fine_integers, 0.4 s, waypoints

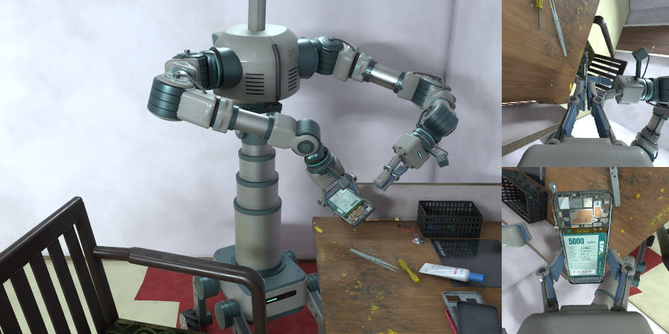R 510 -22 861, 0 53 -85, -3 -85 -52, 72. L 557 58 912, 3 -81 -59, -1 -59 81, 5. Base. Camera 1551 -795 1475, -83 41 -38, 45 89 -2
50979,-2189,86146,-25883,410,144,7214,55660,5783,91171,22015,10,421,465,0,0,0

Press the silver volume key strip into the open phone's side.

58314,-6893,83840,-28630,4180,650,5955,55446,11552,95399,21995,-8,410,3000,29,-21,-4
